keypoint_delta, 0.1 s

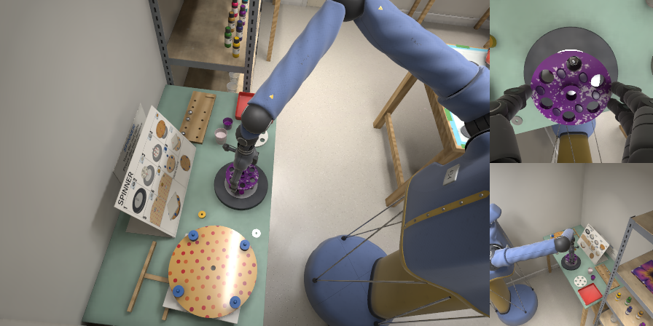R 53 1007 561, 0 100 0, 45 0 89, 124, tips 0 -75 177, 15 72 178, -15 72 178. Base. Camera 1114, 5 85 52, 100 -6 0

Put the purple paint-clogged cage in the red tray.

R505502541503500516499500484t500514501i500488501m500490501 B500500500
